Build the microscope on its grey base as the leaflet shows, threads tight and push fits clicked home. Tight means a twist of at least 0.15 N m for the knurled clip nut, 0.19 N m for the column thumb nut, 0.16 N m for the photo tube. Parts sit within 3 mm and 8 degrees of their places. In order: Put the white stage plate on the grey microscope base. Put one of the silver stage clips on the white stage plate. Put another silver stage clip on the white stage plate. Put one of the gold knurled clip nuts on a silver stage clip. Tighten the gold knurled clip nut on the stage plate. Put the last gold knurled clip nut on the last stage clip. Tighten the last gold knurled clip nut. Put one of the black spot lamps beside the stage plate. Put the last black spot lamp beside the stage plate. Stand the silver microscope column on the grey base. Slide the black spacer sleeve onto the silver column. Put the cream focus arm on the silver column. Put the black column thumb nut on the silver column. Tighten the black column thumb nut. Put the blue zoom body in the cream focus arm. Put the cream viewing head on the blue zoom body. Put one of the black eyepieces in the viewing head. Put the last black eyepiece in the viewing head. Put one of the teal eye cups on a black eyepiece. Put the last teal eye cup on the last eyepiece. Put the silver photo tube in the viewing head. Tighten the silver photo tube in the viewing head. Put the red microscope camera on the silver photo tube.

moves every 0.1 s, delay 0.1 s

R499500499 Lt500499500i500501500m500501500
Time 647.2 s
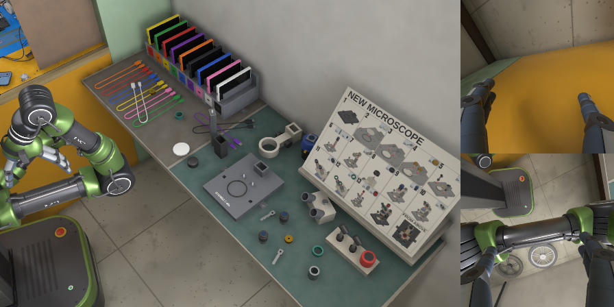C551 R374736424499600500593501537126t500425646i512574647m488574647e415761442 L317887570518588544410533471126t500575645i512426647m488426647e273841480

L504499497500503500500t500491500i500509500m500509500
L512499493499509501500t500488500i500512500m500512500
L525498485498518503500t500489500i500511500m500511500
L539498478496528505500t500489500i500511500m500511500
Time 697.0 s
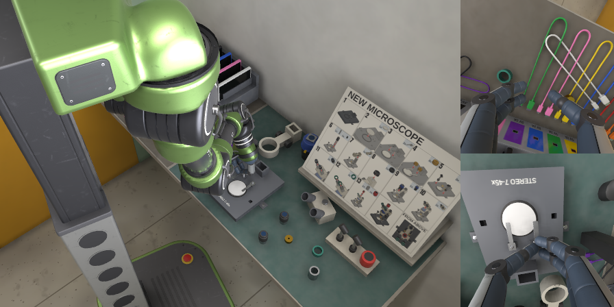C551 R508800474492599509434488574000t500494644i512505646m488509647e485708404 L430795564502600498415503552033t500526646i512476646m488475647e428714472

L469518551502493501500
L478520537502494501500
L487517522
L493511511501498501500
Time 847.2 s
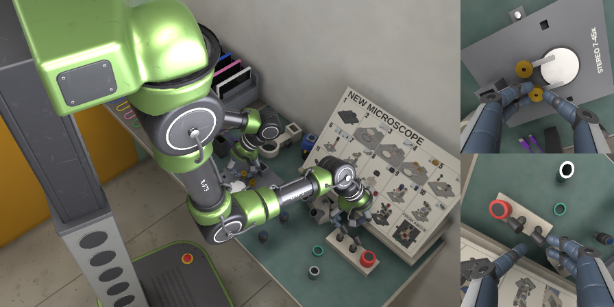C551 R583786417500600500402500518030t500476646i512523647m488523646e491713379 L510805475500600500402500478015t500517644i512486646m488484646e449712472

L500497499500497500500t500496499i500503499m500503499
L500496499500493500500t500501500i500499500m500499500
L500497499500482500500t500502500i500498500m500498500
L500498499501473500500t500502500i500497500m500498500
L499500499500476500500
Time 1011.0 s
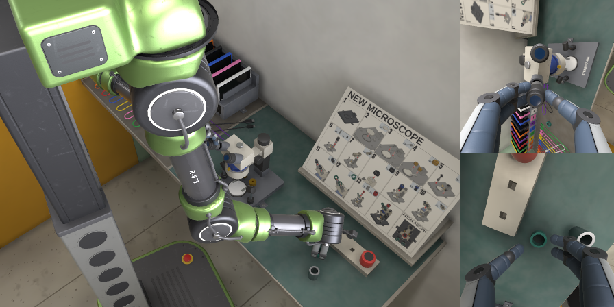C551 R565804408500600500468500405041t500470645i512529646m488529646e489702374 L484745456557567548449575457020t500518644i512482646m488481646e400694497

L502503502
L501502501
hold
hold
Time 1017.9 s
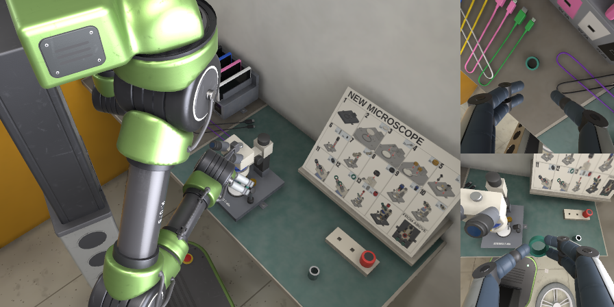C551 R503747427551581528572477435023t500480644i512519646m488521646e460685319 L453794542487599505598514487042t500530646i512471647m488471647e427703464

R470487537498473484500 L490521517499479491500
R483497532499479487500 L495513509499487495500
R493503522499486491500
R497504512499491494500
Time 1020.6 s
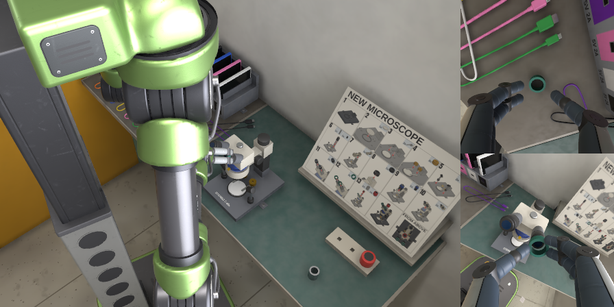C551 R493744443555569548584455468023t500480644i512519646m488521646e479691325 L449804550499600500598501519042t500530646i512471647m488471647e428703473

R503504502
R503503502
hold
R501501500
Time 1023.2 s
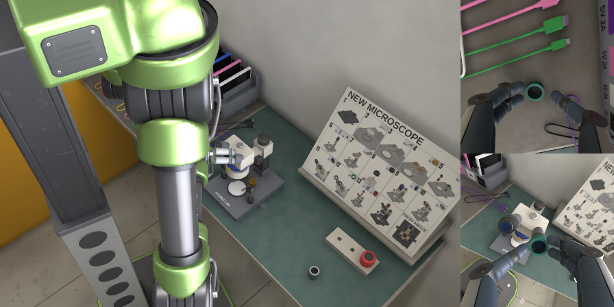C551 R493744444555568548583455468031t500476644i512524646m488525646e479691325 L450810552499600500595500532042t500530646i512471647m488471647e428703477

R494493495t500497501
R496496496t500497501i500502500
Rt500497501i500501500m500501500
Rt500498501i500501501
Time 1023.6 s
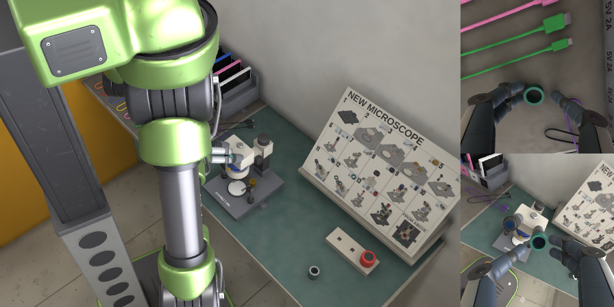C551 R491742442555568548583455468036t500474645i512526646m488526646e482690324 L450812552499600500595500532042t500530646i512471647m488471647e428703478

hold
hold
L499499498499500499500t500491500i500509500m500509500
L498499497t500497500i500502500m500502500
L498499497t500490497i500507498m500507498
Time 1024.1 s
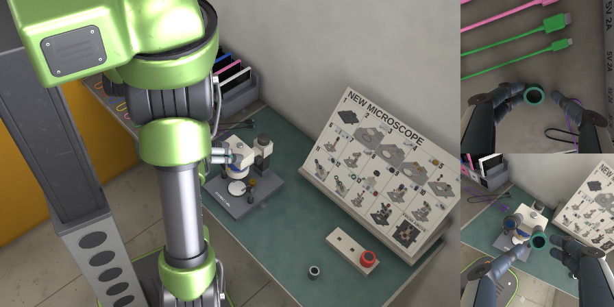C551 R491742442555568548583455468039t500472645i512527647m488527646e482690323 L450812552500600500595500532039t500528646i512473647m488473647e428703478

Lt500494500i500505500m500505500
Lt500496500
Lt500503501i500503501m500498501
Lt500494498i500503499m500504499
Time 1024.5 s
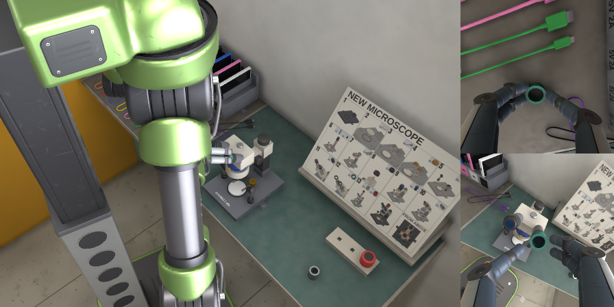C551 R491742442555568548583455468039t500472645i512527647m488527646e482690323 L450811551500600500595500532026t500522646i512479647m488478647e428703478

Lt500485495i500509497m500510497
Lt500484494m500511496
Lt500487495i500510496m500511496
Lt500486495i500512496m500513496
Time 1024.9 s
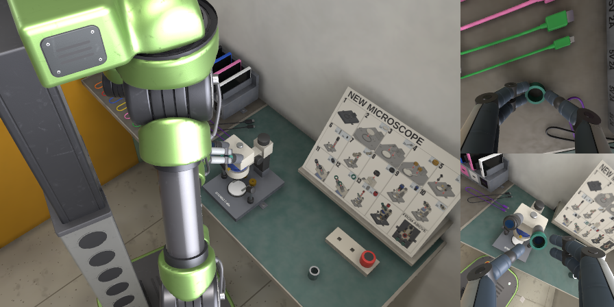C551 R491742442555568548583455468039t500472645i512527647m488527646e482690323 L450811551500600499595500532024t500519645i512479646m488478647e428703478

hold
hold
R500502490500503503500t500499500i500501500m500501500 L500496499
R502506479499508506500 L500492499500501500500
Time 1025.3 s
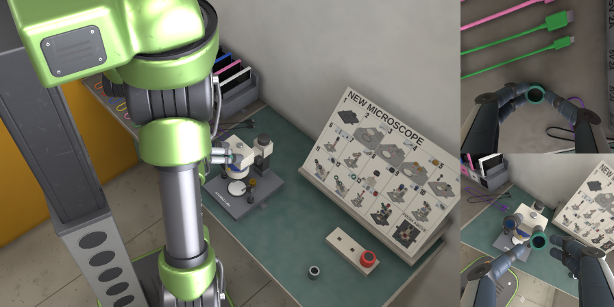C551 R491742442555568548583455468039t500471645i512527647m488527646e482690323 L450811551500600499595500532023t500519644i512480646m488478646e428703478

R510515465498516511500 L502484495501507503500
R520523455497525515500 L505476489502515506500
R533531454497532517500 L511467475503527511500
R543536457497536517500 L517460463504536514500
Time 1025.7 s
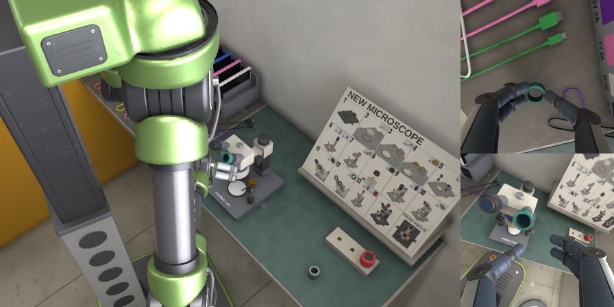C551 R495747430554577535580465452040t500471645i512528647m488528646e478686317 L451806549496600501597504522023t500519644i512480646m488478646e428703473

R550539462498539515500 L523458451503542517500t500486495i500513496
R555541466498541514500 L525457445503544519500t500484494i500514495m500515495
R558542468499541514500 L526458441503544520500t500482493i500516495m500517495
R560542469500541513500 L526458440504543519500t500481492i500517494m500517494
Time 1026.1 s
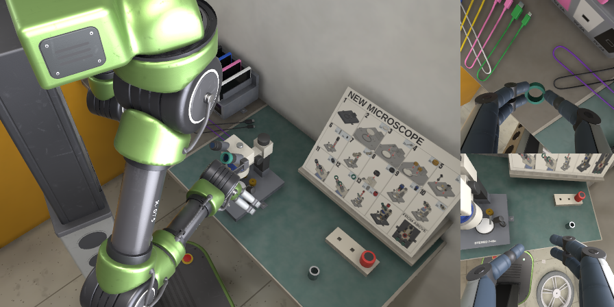C551 R512761416549587509556477420040t500471645i512528647m488528646e452687325 L458791533479597512594524475023t500519644i512480646m488478646e424702458

R561542468502539513500 L524459439505542517500
R561541466504538514500 L521458437505542514500
R561541465506537515500 L515457436506542509500
R560541464507536515500 L510456436506542505500
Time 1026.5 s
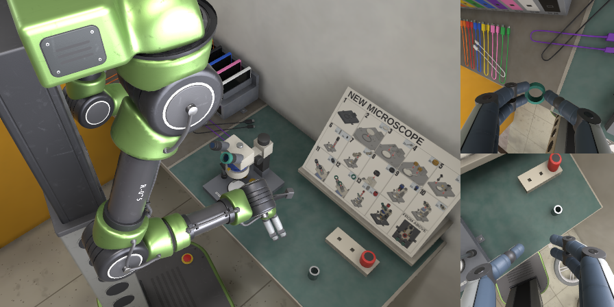C551 R532776405533594492517486403040t500471645i512528647m488528646e444694350 L466777512471590531564543436023t500519644i512480646m488478646e409699452

R559542464508536515500 L505455436507541500500
R556542464510535515500 L502455436506541498500
R546537470510530513500 L500457438506540496500
R534531477508525511500 L499459441506538496500
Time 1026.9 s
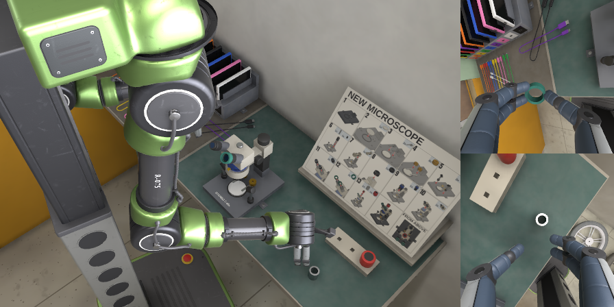C551 R552791394511599493477496403040t500471645i512528647m488528646e460701368 L469761491490586549527550418023t500519644i512480646m488478646e389694459

R521522486506518508500 L500462444506536495500
R512514492504512505500 L501465447506535495500
R506508496502507502500 L504468447507536495500
R503504498501504501500 L512472445510539494500
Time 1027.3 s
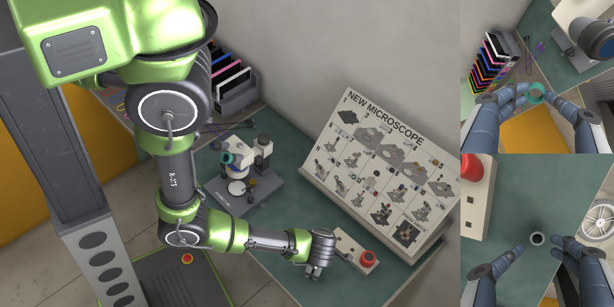C551 R559798389501600499458500409040t500471645i512528647m488528646e474703371 L470748473517582555494557418023t500519644i512480646m488478646e380689484

L519478446512541493500
L525490457512537494500
L525500471510530495500
L519506485507520497500
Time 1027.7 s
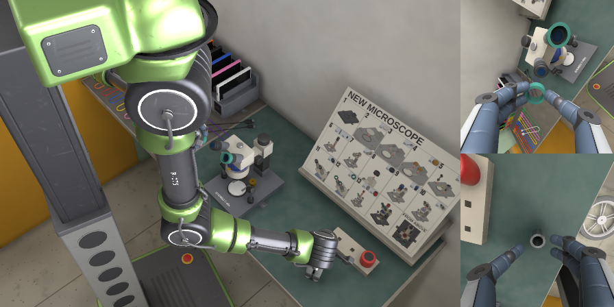C551 R560799389500600500456500410040t500471645i512528647m488528646e476703371 L478741456547572551465568436023t500519644i512480646m488478646e396692501

L511505493504512498500
L504503498502506499500
hold
hold
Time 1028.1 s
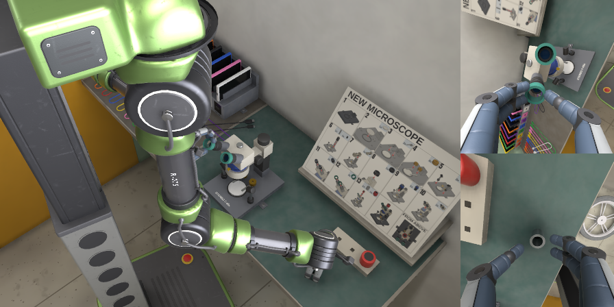C551 R560799389500600500456500410040t500471645i512528647m488528646e476703371 L482743454556568547458572446023t500519644i512480646m488478646e399693500

hold
hold
L499500500
hold
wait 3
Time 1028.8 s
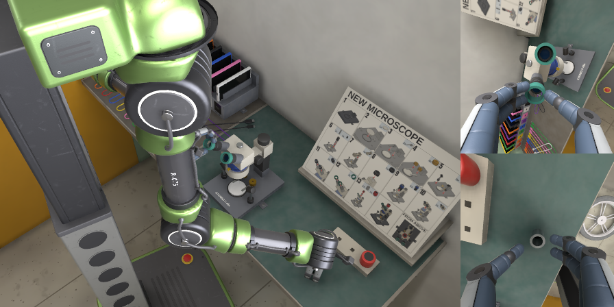C551 R560799389500600500456500410040t500471645i512528647m488528646e476703371 L482743454556568547458572445023t500519644i512480646m488478646e399693500

L500502500501500500500
L501504501502499500500
L502505502
L502505502502499499500
L503504502501499499500
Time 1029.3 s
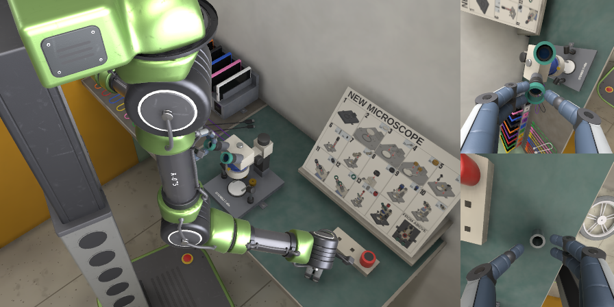C551 R560799389500600500456500410040t500471645i512528647m488528646e476703371 L483744454556567548458573446023t500519644i512480646m488478646e400694499

L503504502
L503504503
L502504502
L501502501
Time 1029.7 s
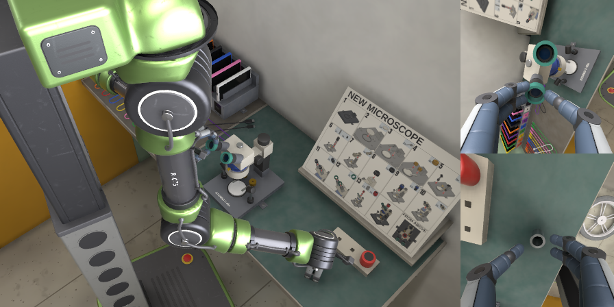C551 R560799389500600500456500410040t500471645i512528647m488528646e476703371 L484746455556567549459574447023t500519644i512480646m488478646e399694498

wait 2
L501502502t500478490i500521491m500520493
Lt500467481i500530485m500530487
L502503503t500465479i500531484m500531486
L503504503i500532484
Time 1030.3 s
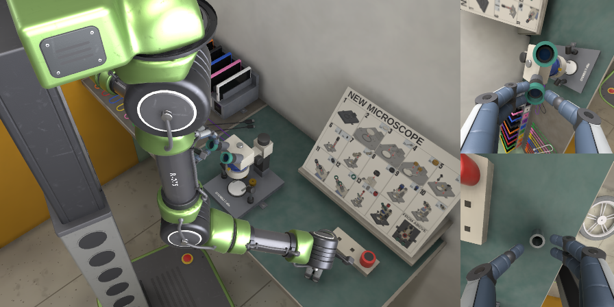C551 R560799389500600500456500410040t500471645i512528647m488528646e476703371 L484746455556567549459574447022t500518644i512480646m488479646e399694498

L504505504m500532486
L505506504
L505507505
L506507505t500465479i500530486
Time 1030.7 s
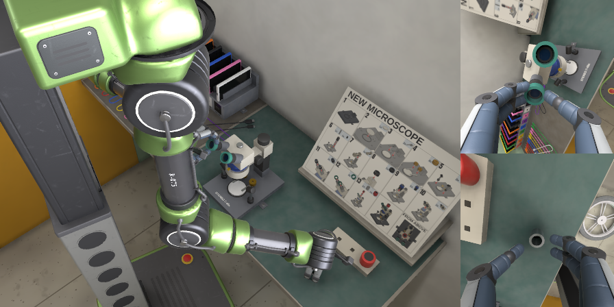C551 R559799389500600500456500410040t500471645i512528647m488528646e476703371 L484746456556566549459574447021t500517643i512480646m488478646e399694498

hold
L505507505
hold
hold
R502508503 L502503502t500473486i500524490m500525490
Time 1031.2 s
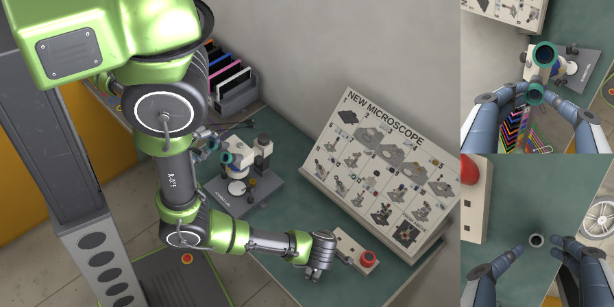C551 R559799388500600500456500410040t500471645i512528647m488528646e476703371 L484746456557566549460574447021t500517643i512479646m488478646e399694498

R503515504 L500500499500500500500t500490497i500509498m500509498
R503521504 L499499499t500501500i500499500m500500501
R503522502 L499498499500500500500t500502500i500499500m500499500
R501518501 L498497498t500503500i500498500m500498500
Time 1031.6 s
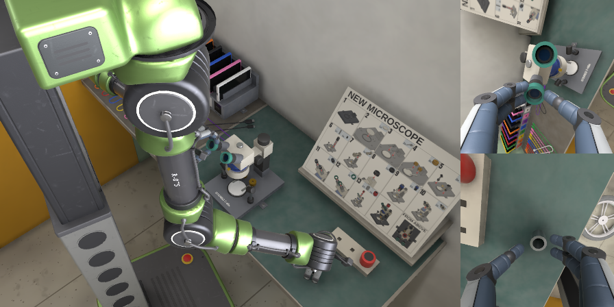C551 R560804390500600500456500410040t500471645i512528647m488528646e480703371 L484746455557566550460575447025t500519644i512478646m488476647e400694499

R500512500 L496495496t500503500i500497500m500497500
R499506499 L493492494i500497500m500497500
L491490493
L492491494t500503501i500498500
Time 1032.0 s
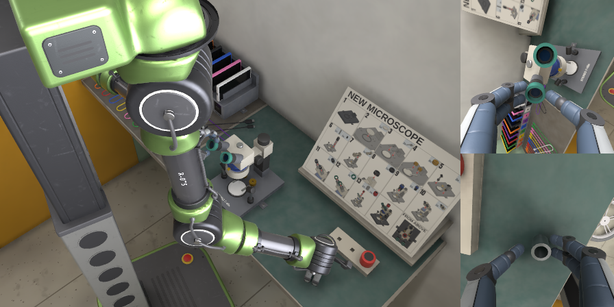C551 R560808390500600500456500410040t500471645i512528647m488528646e482703371 L483745454557566550460575447031t500522644i512475646m488474647e401694499

L494493496t500504501
L496496497t500505501
Li500499500
Lt500502501
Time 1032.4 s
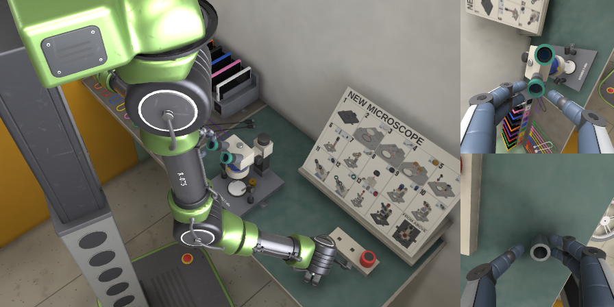C551 R560808390500600500456500410040t500471645i512528647m488528646e482703371 L481742453557566550460575447036t500526644i512473646m488473647e402694501

Lt500501501
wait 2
Rt500508500i500491500m500492500
Rt500502500i500499500m500499500
Rt500507498i500494498m500495499
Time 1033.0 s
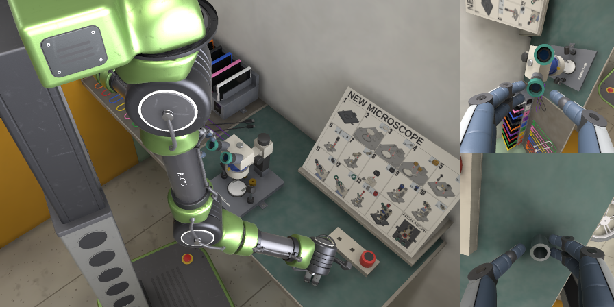C551 R560808390500600500456500410033t500474646i512525647m488525646e482703371 L481742453557566550460575447038t500528646i512473646m488473647e402694501

Rt500505500i500495500m500496500
Rt500504500i500496500
Rt500503501i500497501m500496501
Rm500501500
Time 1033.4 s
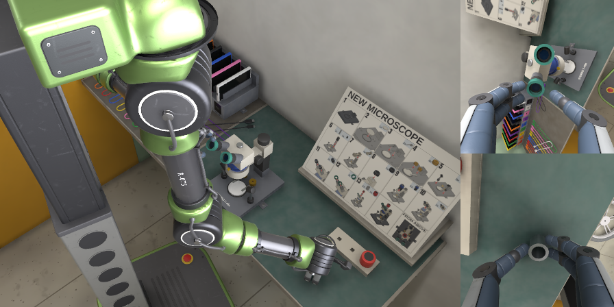C551 R560808390500600500456500410024t500479645i512520647m488521647e482703371 L481742453557566550460575447038t500528646i512473646m488473647e402694501

Rt500505499i500497499m500496499
R499500500t500507497i500495498m500494498
hold
Rt500507497i500494498m500493498
Rt500508497i500493498m500492497
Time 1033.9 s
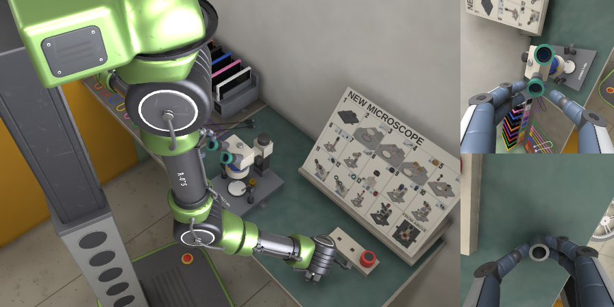C551 R560808390500600500456500410022t500481645i512519646m488521646e482703371 L481742453557566550460575447038t500528646i512473646m488473647e402694501

Rt500509497m500491497
Rt500510497i500492498m500490497
hold
hold
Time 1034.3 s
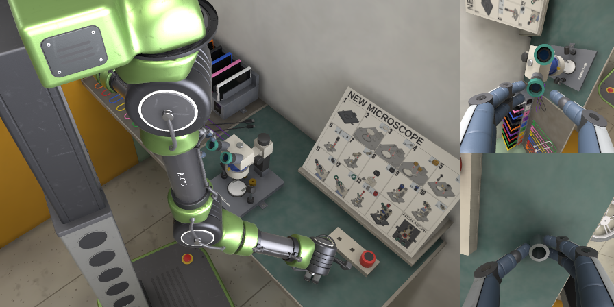C551 R560809390500600500456500410021t500481644i512518646m488521646e482703371 L481742453557566550460575447038t500528646i512473646m488473647e402694501

R500496500 L493497505500500501500
R499492500500499500500 L486495513499499502500
R496482504500494499500 L478498529497498506500
R492472509501489499500 L475504543495497509500
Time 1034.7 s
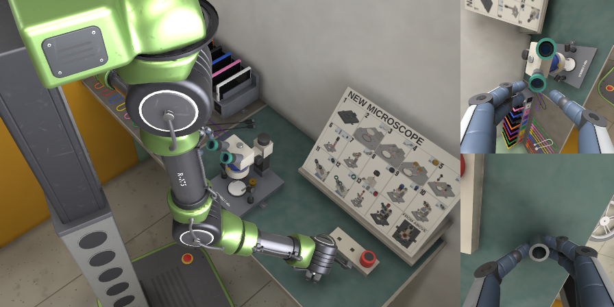C551 R560807390500600500456500410021t500481644i512518646m488521646e481703371 L479741455555567549459574446038t500528646i512473646m488473647e401693502

R488465516501484498500 L480513547495497510500
R484463522501481498500 L487520544495498510500
R481464525501480498500t500511496i500491497m500489497 L494525539495499510500
R480465527501480499500t500513495i500490496m500488496 L499528537494499510500
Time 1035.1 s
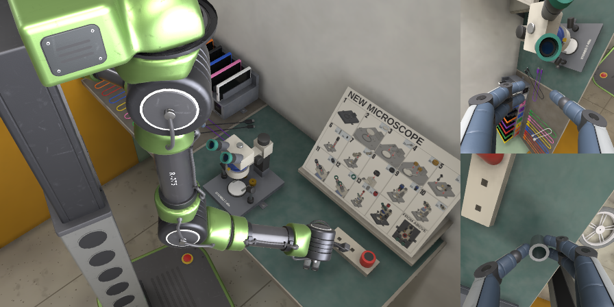C551 R556796396502600501474501403021t500481644i512518646m488521646e474703371 L472746471545576546452565441038t500528646i512473646m488473647e382686498

R480466529501480499500t500515494i500489496m500486496 L501530537494499510500
R480466530501481499500 L503531537493499509500
R477464534501480499500 L504534540493500510500
R475461538501478499500 L505538544492500511500
